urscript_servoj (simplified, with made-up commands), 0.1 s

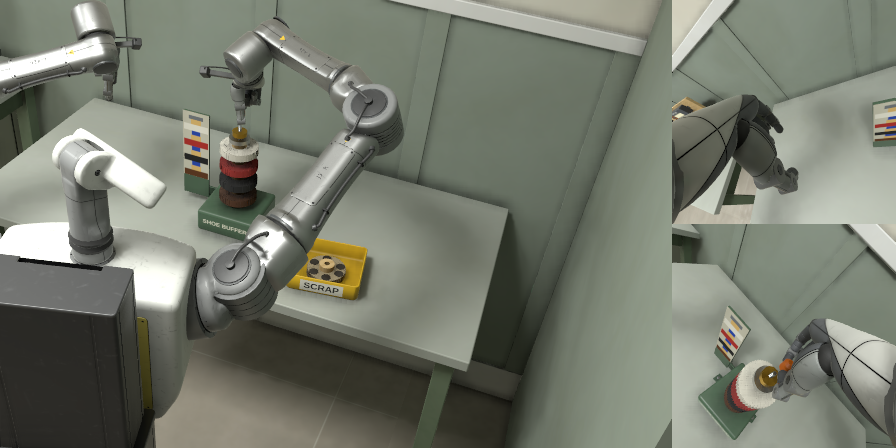R joints 112 60 -91 87 -90 67 -130, 685 -143 1039, 0 -1 -100, 100 4 0, 3, tips 18 38 118, 19 67 120, 7 49 68, -11 47 60. L joints 90 53 -59 101 67 -96 75, 718 164 1059, 0 0 -100, -98 -20 0, 41, tips 13 -11 130, 16 -91 131, 6 -47 80, -11 -43 71. Torso joints 554. Base. Camera -850 -347 1929, 80 -2 -60, 5 -99 10
right: servoj([1.9562, 1.0526, -1.5889, 1.5115, -1.5747, 1.1682, -2.2714])
right: rq_move(246)
right: set_thumb([0.018, 0.038, 0.118])
right: set_index([0.019, 0.067, 0.120])
right: set_middle([0.007, 0.049, 0.068])
right: set_ring([-0.011, 0.047, 0.060])
left: servoj([1.5762, 0.9207, -1.0324, 1.7612, 1.1615, -1.6822, 1.3030])
left: rq_move(154)
left: set_thumb([0.013, -0.011, 0.130])
left: set_index([0.016, -0.091, 0.131])
left: set_middle([0.006, -0.047, 0.080])
left: set_ring([-0.011, -0.043, 0.071])
set_torso([0.554])
set_base([0.000, 0.000, 0.0000])

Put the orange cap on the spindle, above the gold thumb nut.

right: servoj([1.9479, 1.0661, -1.5914, 1.5551, -1.6161, 1.1337, -2.2227])
right: rq_move(255)
right: set_thumb([0.019, 0.045, 0.116])
right: set_index([0.020, 0.063, 0.119])
left: set_thumb([0.013, -0.012, 0.130])
left: set_index([0.016, -0.091, 0.130])
